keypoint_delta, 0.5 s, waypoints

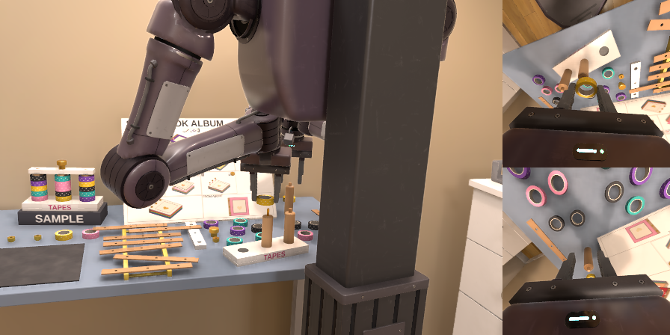R 124 345 1346, 1 99 13, -99 0 11, 42. L 45 325 1097, 3 97 26, -99 0 14, 41. Base. Camera 472, 1 23 97, 100 -4 0

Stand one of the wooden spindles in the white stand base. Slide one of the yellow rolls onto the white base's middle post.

R504510570499502469499503471 L508505504506499499496499500 B500500500
